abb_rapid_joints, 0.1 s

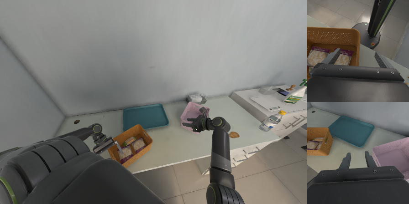R joints 37 -14 72 35 -80 -61, 608 105 215, 20 76 -62, 97 -22 4, 44. L joints -30 57 102 95 -79 -119, 196 394 93, -14 -64 -76, -95 31 -9, 110. Torso joints 788. Camera 125 51 759, 63 42 -65, 55 -83 0
T_ROB_R: MoveAbsJ [37.1,-14.4,71.9,35.3,-80.0,-60.9], vmax, fine, tool0;
T_ROB_R: g_MoveTo 43.7;
T_ROB_L: MoveAbsJ [-30.4,57.1,102.2,95.2,-78.7,-119.4], vmax, fine, tool0;
T_ROB_L: g_MoveTo 110.0;
Set_torso [788.4];

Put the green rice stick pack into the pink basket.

T_ROB_L: MoveAbsJ [-31.8,59.9,104.4,97.5,-77.0,-118.3], vmax, fine, tool0;
